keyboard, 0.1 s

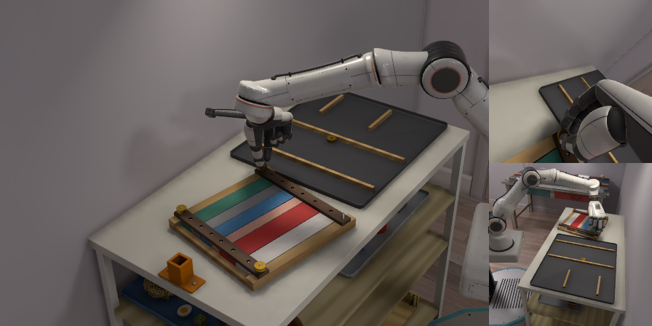R 0 1056 1609, 1 100 3, 21 -3 98, 8, tips 22 52 176, 34 81 178, 9 81 178, -14 57 94, -30 56 85. Base. Camera 1132, -2 55 83, 100 4 0

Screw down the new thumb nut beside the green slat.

> s1 q8
